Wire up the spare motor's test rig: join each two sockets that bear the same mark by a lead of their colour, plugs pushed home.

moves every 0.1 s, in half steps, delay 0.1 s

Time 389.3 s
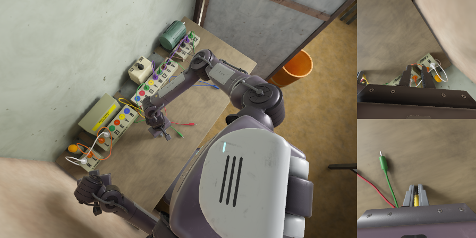C575 R493778301513598486424500435002e536670346 L431724243483598512403485483023e511700189

hold
hold
hold
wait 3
R498490493
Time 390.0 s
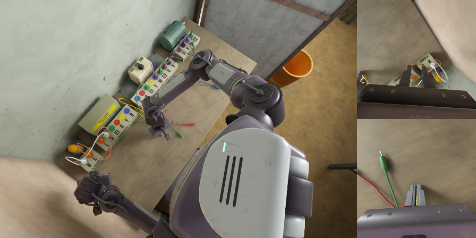C575 R493778301513598486424501435002e536670346 L431724243483598512403485483023e511700189

R495480484
R487484470
R485496461
R487512465
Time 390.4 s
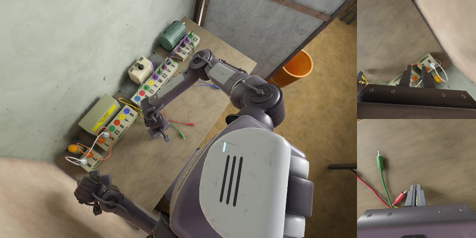C575 R491775296513598486424500435002e533671344 L431724243483598512403485483023e511700189

R490522477500500500520
R496516489
R501506496
hold
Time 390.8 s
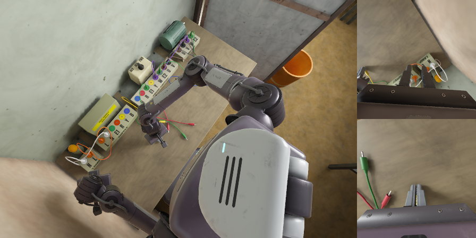C575 R489778292513598486424501435002e531673340 L430724243483598512403485483023e511700189

hold
hold
R502500501
R500488503
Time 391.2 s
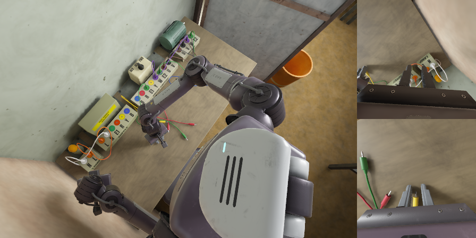C575 R489778292513598486424501435022e531673341 L431724243483598512403485483023e511700189

R495472506502500501506
R484458521e495474519
R473450532500500500508e491466521
R464454540e489466517
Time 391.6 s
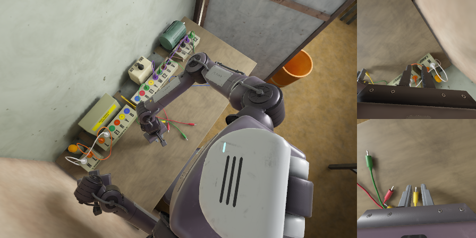C575 R487770295512598486424500435030e530668344 L431724243483598512403485483023e511700189

R462462546
R470472540
R478482526
R490494513
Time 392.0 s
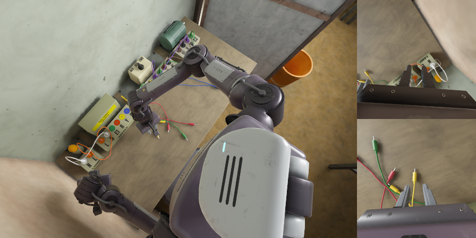C575 R479762304513598486424501435030e528663346 L430724243483598512403485483023e511700189

hold
hold
R502502501497504498500
R504502505492508497500
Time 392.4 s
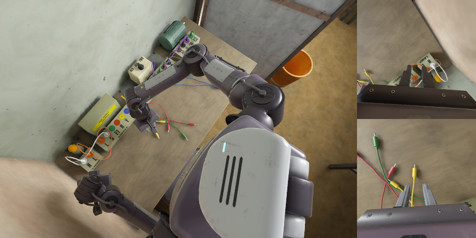C575 R478762305513598486423501436030e528663346 L431724243483598512403485483023e511700189

R504502508488512493500
R506502509487514490500
R504502508489512492500
R502502504492508494500
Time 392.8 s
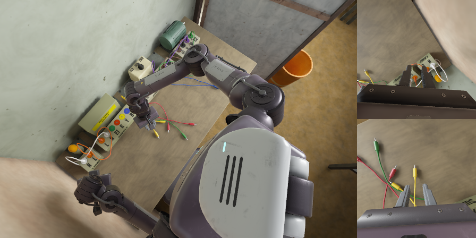C575 R479762307517596476418500443030e529664346 L431724243483598512403485483023e511700189

R502502501495504496500
hold
hold
R507508490
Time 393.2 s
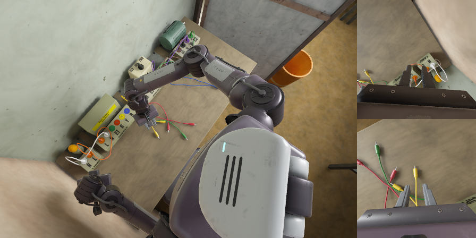C575 R479762308518594472416500445030e528664346 L431724243483598512403485483023e511700189

R513518483
R518530476
R520540470498500499500
R520546470
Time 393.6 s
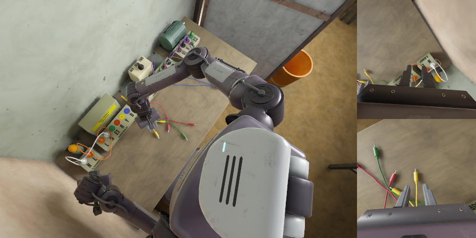C575 R481767304518594472416500445030e529667344 L431724243483598512403485483023e511700189

R515546477
R511538486
R505528494
R501514498
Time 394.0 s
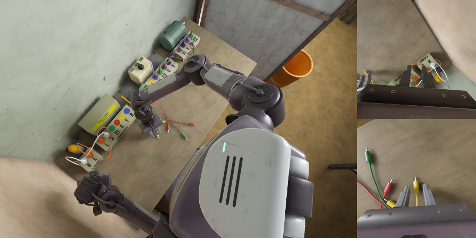C575 R484776299519594472416501445030e529672340 L431724243483598512403485483023e511700189

hold
hold
R501500498500500500470
hold
hold
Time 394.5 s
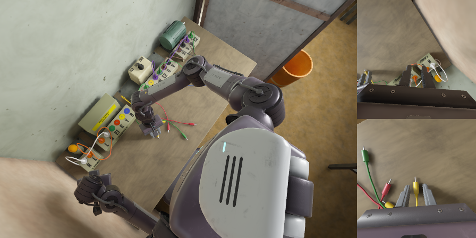C575 R484777299519594472416501445025e529672340 L431724243483598512403485483023e511700189

R502502501
hold
hold
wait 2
R500486500502500501500e503488512
